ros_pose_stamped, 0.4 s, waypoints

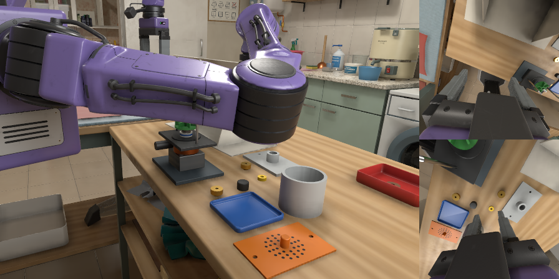R 490 -255 145, -1 1 -100, 90 44 0, 40. L 490 145 259, 0 0 -100, 0 -100 0, 94. Base. Camera -65 -711 328, 65 70 -31, 74 -68 2
right_pose: {position: {x: 0.4904, y: -0.2548, z: 0.1450}, orientation: {x: -0.527, y: -0.850, z: -0.002, w: 0.004}}
right_gripper: {position: 0.0397}
left_pose: {position: {x: 0.4903, y: 0.1455, z: 0.2593}, orientation: {x: 1.000, y: 0.000, z: 0.000, w: 0.000}}
left_gripper: {position: 0.0940}
base: {forward: 0.0000, left: 0.0000, turn_left: 0.000}

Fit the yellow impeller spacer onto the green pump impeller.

right_pose: {position: {x: 0.5097, y: -0.2870, z: 0.0476}, orientation: {x: -0.494, y: -0.869, z: 0.001, w: 0.000}}
left_pose: {position: {x: 0.4905, y: 0.1452, z: 0.2592}, orientation: {x: 1.000, y: 0.000, z: 0.000, w: 0.000}}
